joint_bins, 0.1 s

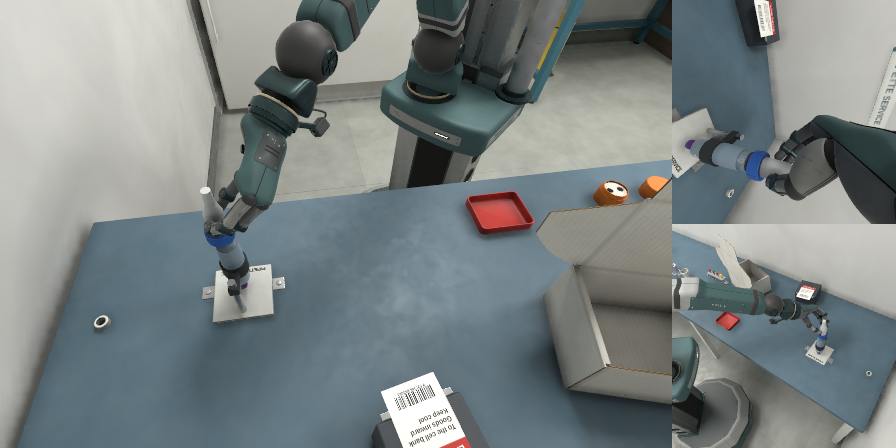R joints -7 22 93 8 -60, 732 66 200, 56 -45 -69, 63 78 0, 21, tips 16 28 124, 21 63 125, 4 64 126. Torso joints 487. Base. Camera 865 391 576, -47 -41 -78, -66 75 0

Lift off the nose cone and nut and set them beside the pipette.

127 125 125 135 130 17 128 128 128 128 128 128 128 128 128 128 128 128 128
